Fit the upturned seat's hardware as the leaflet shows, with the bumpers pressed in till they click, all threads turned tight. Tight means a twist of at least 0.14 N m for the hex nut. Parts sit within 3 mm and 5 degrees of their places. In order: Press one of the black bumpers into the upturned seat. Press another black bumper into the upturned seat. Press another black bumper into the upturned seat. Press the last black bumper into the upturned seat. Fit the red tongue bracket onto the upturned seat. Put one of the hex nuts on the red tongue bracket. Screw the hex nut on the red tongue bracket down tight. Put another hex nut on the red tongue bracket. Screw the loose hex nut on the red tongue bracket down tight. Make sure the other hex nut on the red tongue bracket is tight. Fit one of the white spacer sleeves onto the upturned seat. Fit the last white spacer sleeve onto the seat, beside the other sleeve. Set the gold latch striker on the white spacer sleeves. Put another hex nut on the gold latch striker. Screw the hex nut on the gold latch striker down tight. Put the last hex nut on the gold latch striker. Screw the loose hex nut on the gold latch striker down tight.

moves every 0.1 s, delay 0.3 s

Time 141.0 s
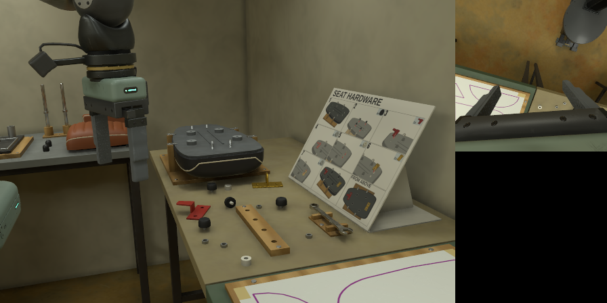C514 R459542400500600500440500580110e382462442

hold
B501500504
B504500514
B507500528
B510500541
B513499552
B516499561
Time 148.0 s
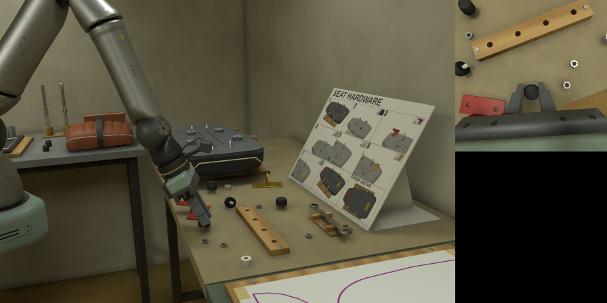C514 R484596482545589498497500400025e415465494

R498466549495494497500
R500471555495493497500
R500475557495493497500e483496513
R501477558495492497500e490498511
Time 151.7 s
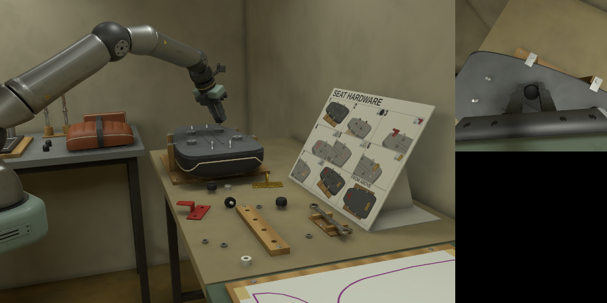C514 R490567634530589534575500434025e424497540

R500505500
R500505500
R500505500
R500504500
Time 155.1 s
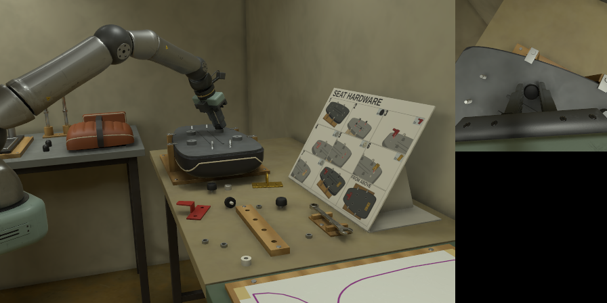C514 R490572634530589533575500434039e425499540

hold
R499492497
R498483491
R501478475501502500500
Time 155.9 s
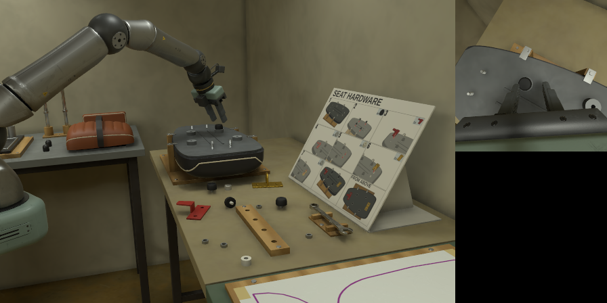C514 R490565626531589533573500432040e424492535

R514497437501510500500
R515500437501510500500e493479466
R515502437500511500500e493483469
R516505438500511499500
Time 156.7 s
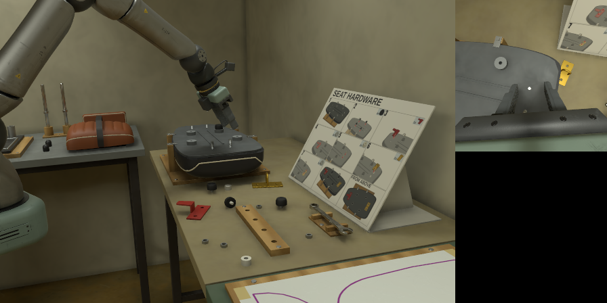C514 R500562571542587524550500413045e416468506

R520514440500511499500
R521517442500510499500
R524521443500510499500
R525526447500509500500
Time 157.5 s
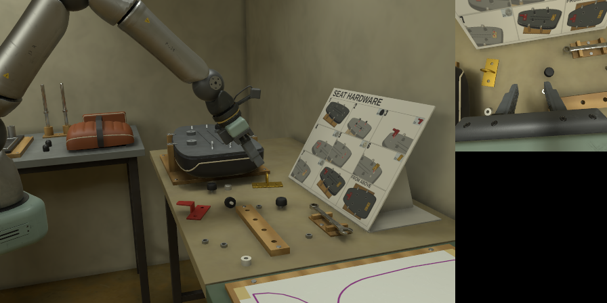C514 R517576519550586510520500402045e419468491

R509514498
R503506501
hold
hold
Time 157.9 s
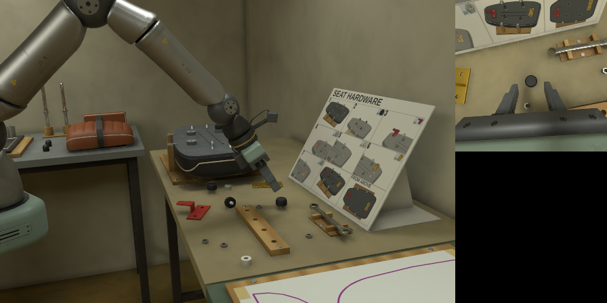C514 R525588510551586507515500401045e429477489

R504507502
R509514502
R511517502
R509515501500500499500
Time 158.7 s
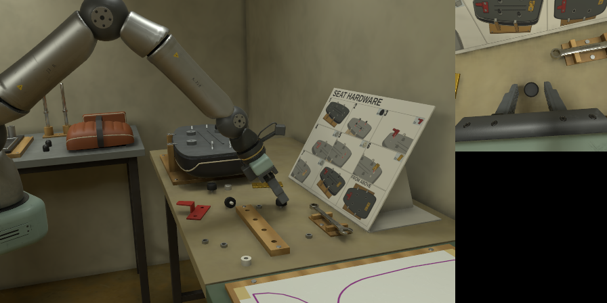C514 R530596511551586507515500401045e435484491

R500500500500500500460
R500500500500500500460
R500500500500500500473
hold
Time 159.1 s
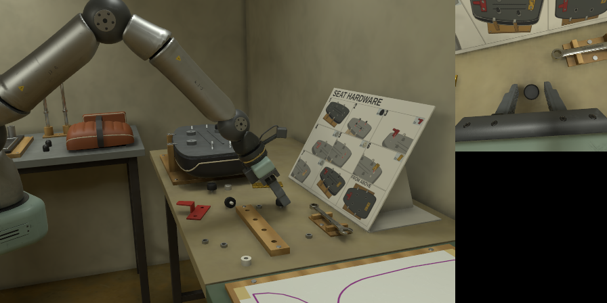C514 R531597511551586507515500401042e436486492

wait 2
R497492501
R494482504
R490472514500498500500
R487467526500495500500e483480498
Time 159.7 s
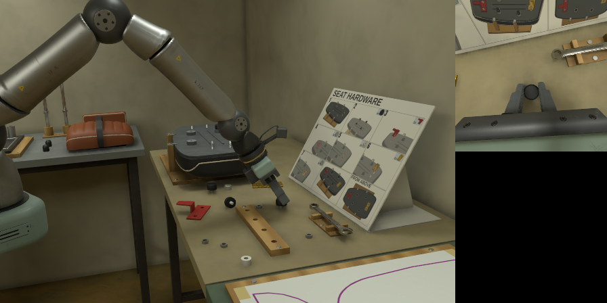C514 R531597511551586507515500401025e436486492

R484465537500493500500
R483466545500492500500
R483470551500491501500
R484473552500491501500
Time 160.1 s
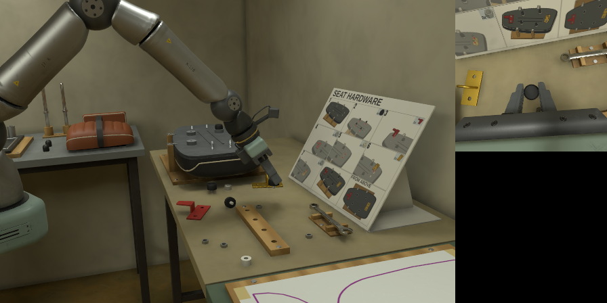C514 R526584520551585510520500402025e430478492

R484476553500490500500
R484478555500489500500
R484480556500489500500
R484481556501489500500
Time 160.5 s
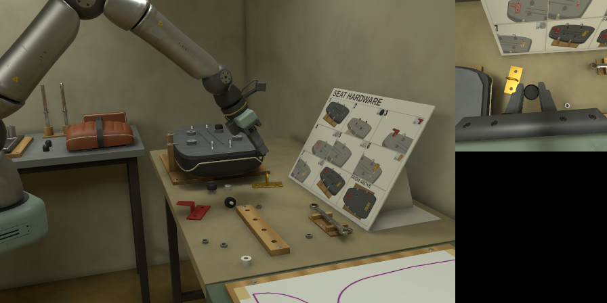C514 R519571542549586517533500405025e424472496

R484484557501490499500
R484487557500490500500
R484492558500491500500
R485497556500492500500e505514523
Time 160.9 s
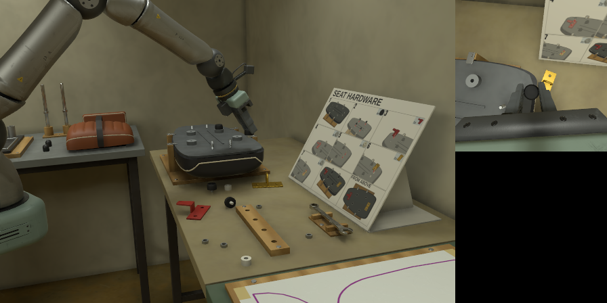C514 R513562568545586525548500412025e422472503

R487506547500494500500e506516522
R491514536501496499500e505515520
R495516520501497499500
R498513507
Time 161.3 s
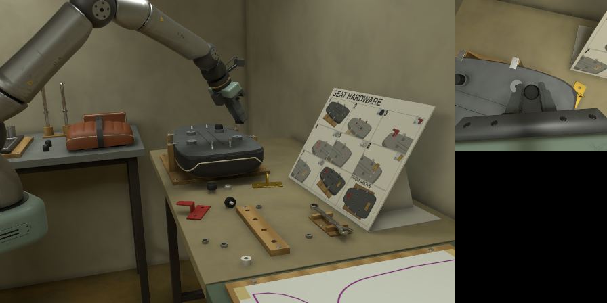C514 R507560593542586530559500420025e423477513

R500507501
R500502500
hold
hold
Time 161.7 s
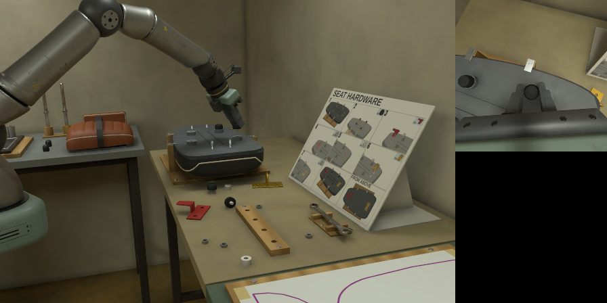C514 R505566601541585532562500422025e425482519

R500500500
R500502500
R500503500
R500504500
R501504499
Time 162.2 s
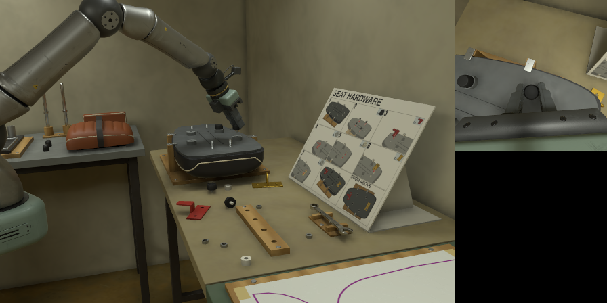C514 R505566601541585532562500422025e426482519

R501504499
R500505500
R500505500
R500504500499500501500
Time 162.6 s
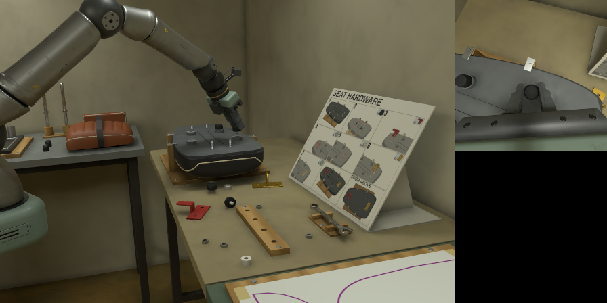C514 R505568601541585532562500422025e426482519

R500504500
R500504500
R500504500
R500504500
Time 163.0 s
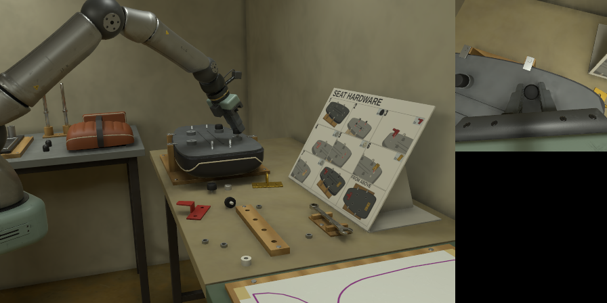C514 R505570601541586532562500422025e426483520

hold
hold
hold
R500503500
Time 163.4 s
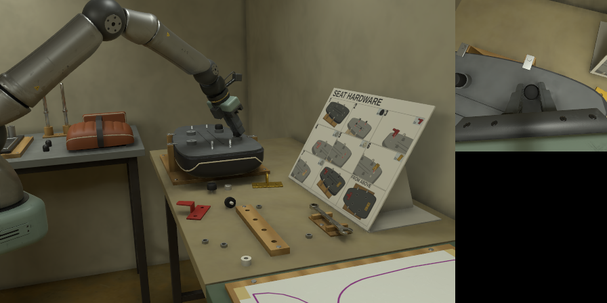C514 R505571601540586532562500422025e427484520

R500505500
R500507500
R500510500
R500512500
R500515500
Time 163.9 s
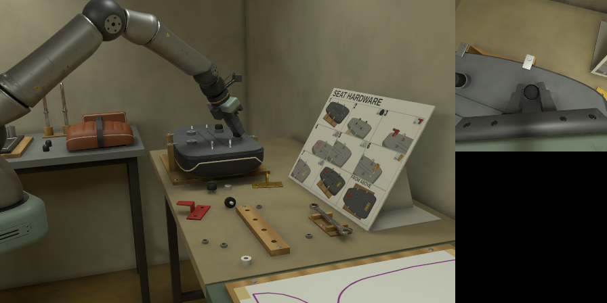C514 R505572601541586532562500422025e427484520

hold
R500515500499500501500
hold
hold
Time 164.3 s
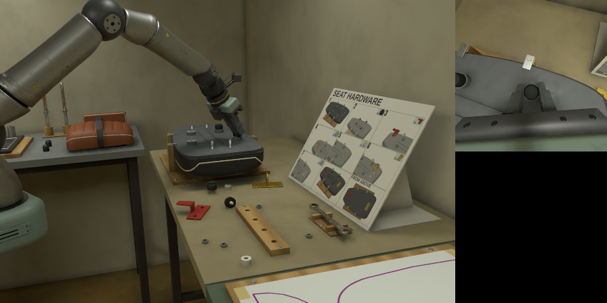C514 R505572601542585533562500422025e427484521

R500516500
R501516500
R501517500
R501518500
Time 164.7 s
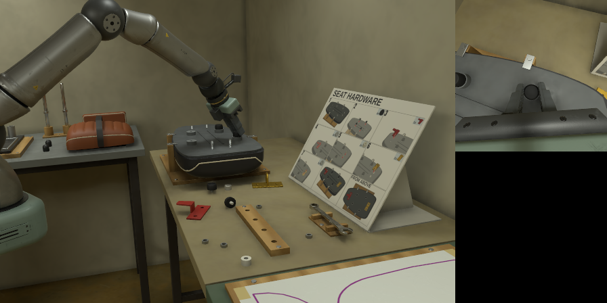C514 R505572601542585533562500422025e427484521

hold
R501519500
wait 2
R501513500
R501507500
R501503500
R501500500
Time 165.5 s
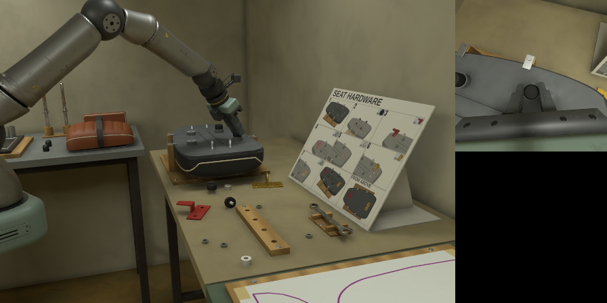C514 R505572601542585533562500422025e427484521

R501499500
R501498500
hold
hold
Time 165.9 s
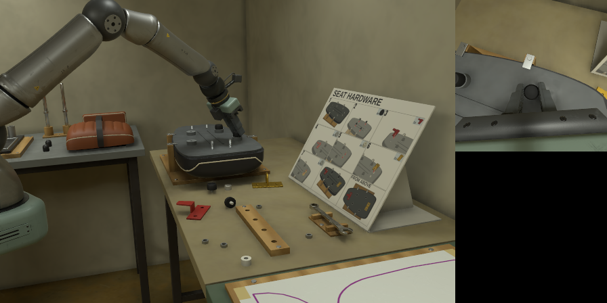C514 R505572601541586532562500422025e427484520

R501499500
R500500500500500499515
hold
R500500500500500500500
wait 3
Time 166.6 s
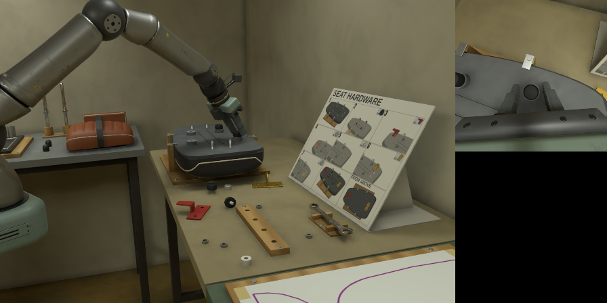C514 R505572600541586532562499421040e427484521

R497492496
R494484490500499500500
R489482474500497500500
R485485459499494501505
R482489449499492501500
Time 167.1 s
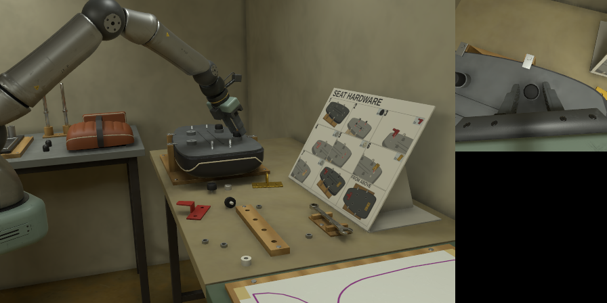C514 R505571600541586532562500422040e426483520

R481495444499490501500
R481500441499488502500
R481504441499486502500e497491441
R481510442499486501500e498497442
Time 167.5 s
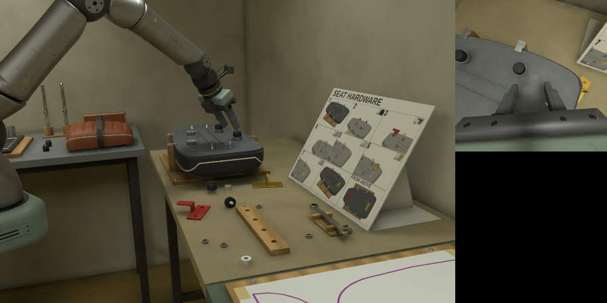C514 R498564584538586534568499427045e421472505

R482515443499487501500e499501445
R484524448499488502500
R488534455499489502500
R494540473499492501500
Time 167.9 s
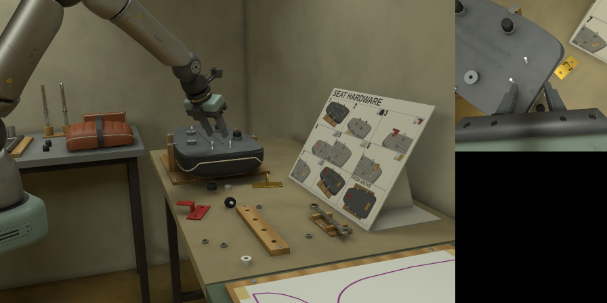C514 R489566558529587539581499441045e417466481

R499541491499494500500
R501532503
R503518504
R501508503
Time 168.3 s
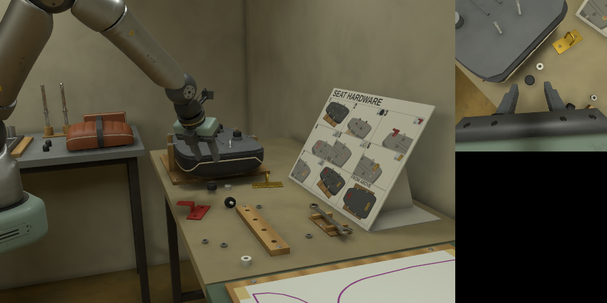C514 R483579540522588542589500455045e420472464

hold
hold
hold
R501507506
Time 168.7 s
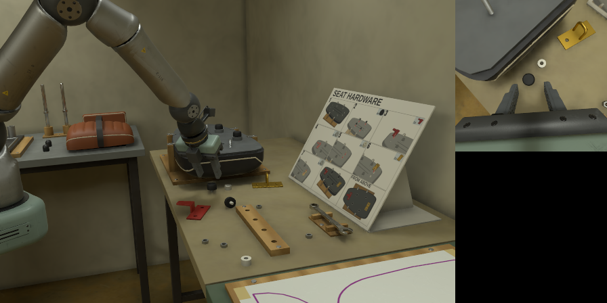C514 R483589541520588542591500458045e426477466

R502514512
R502517514
R502516511
R502512507
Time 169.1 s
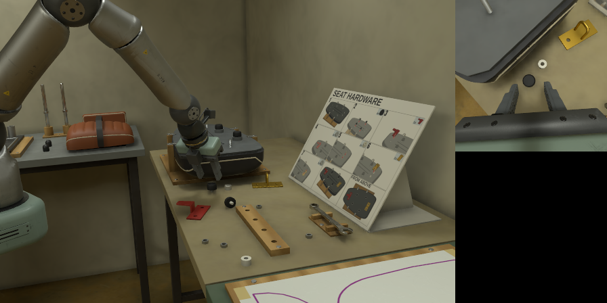C514 R483591543520588542591500458045e427477467

R502507504500500501500
R501502501
R500501500
R499500500500500500460
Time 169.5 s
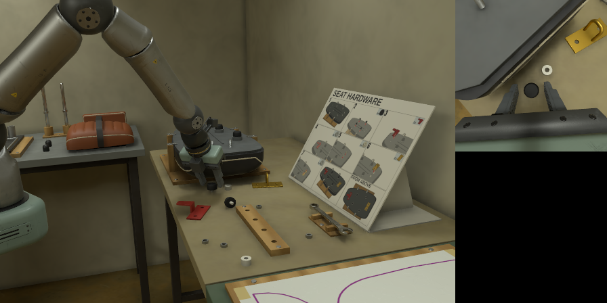C514 R485597547520588542591500457045e432481473

R500500500500500500460
R500500500500500500460
hold
R500500500
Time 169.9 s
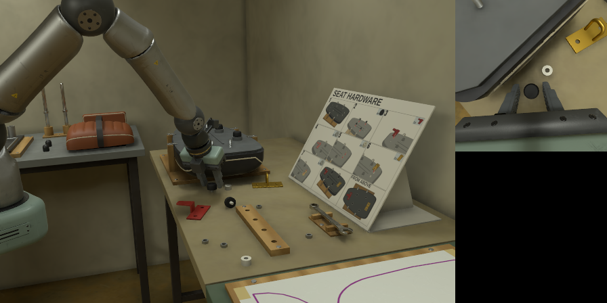C514 R485598547519588542590501457026e432482473

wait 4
R497496493
R493489486
R488477481
R484467481500501500500
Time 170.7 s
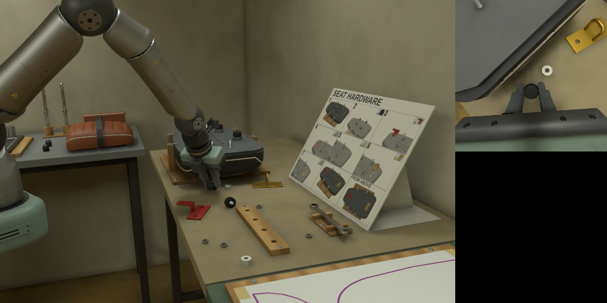C514 R485597547519588542591501457024e432482473

R481456492500502500500
R480450508500502500500
R482450524500502500500
R485454534500503501500
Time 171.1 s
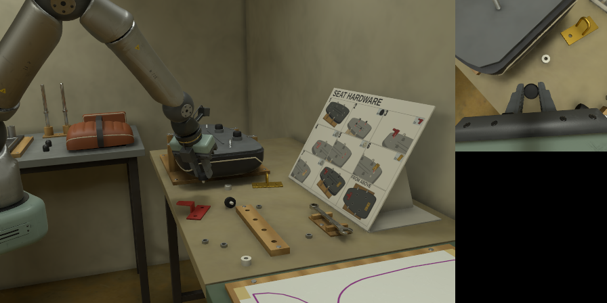C514 R478586539521588542590500456024e423474466

R488460542500503501500
R489464547500503500500e487490526
R491469550500503500500e492494528
R492474553501503500500
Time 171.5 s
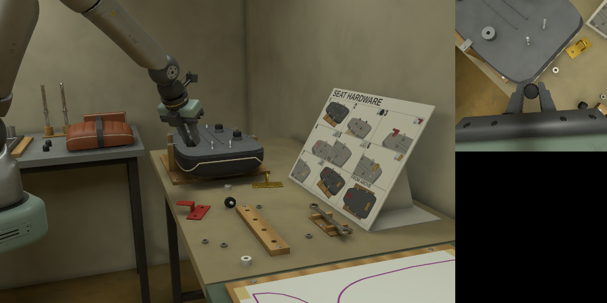C514 R471564551522589541588500452024e409462471

R492480556501503500500
R493484557500503500500
R494490558500503500500
R494496558500503499500
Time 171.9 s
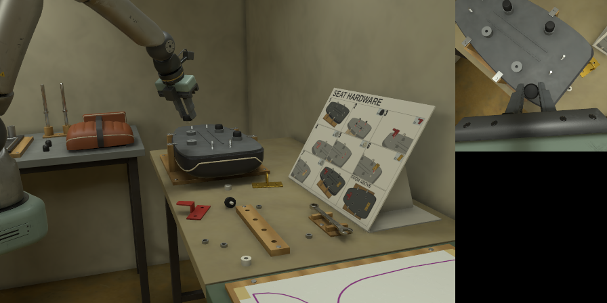C514 R468551574524588540586501448024e405459484

R494503559500503499500
R495509559501503500500
R496518556501503500500
R496525550
